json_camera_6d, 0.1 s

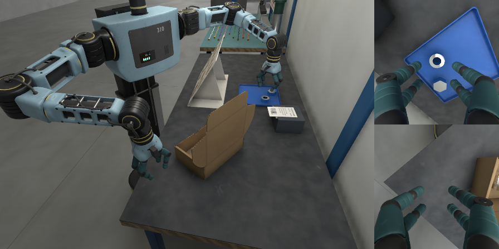R -105 137 671, 12 74 66, 73 -52 45, 40, tips 19 -28 131, 19 28 131, -19 28 131, -19 -28 131. L 419 -202 1090, 6 78 62, -67 -43 61, 52, tips 18 34 131, 19 -34 131, -19 -34 131, -19 34 131. Base. Camera 1435, -6 -79 -62
{"right": {"position": [-0.105, 0.137, 0.671], "rotation": [-0.673, -0.424, 0.605, 0.729, -0.517, 0.449], "gripper": 0.040, "thumb": [0.019, -0.028, 0.131], "index": [0.019, 0.028, 0.131], "middle": [-0.019, 0.028, 0.131], "ring": [-0.019, -0.028, 0.131]}, "left": {"position": [0.419, -0.202, 1.090], "rotation": [-0.740, 0.452, -0.498, -0.670, -0.430, 0.605], "gripper": 0.052, "thumb": [0.018, 0.034, 0.131], "index": [0.019, -0.034, 0.131], "middle": [-0.019, -0.034, 0.131], "ring": [-0.019, 0.034, 0.131]}, "base": [0.000, 0.000, 0.000]}

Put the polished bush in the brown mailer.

{"right": {"position": [-0.105, 0.137, 0.671], "rotation": [-0.673, -0.424, 0.606, 0.729, -0.517, 0.448], "gripper": 0.040, "thumb": [0.019, -0.029, 0.131], "index": [0.019, 0.028, 0.131], "middle": [-0.019, 0.028, 0.131], "ring": [-0.019, -0.028, 0.131]}, "left": {"position": [0.422, -0.173, 1.114], "rotation": [-0.741, 0.452, -0.497, -0.669, -0.431, 0.605], "gripper": 0.043, "thumb": [0.018, 0.031, 0.131], "index": [0.019, -0.031, 0.131], "middle": [-0.019, -0.032, 0.131], "ring": [-0.019, 0.031, 0.131]}, "base": [0.000, 0.000, 0.000]}
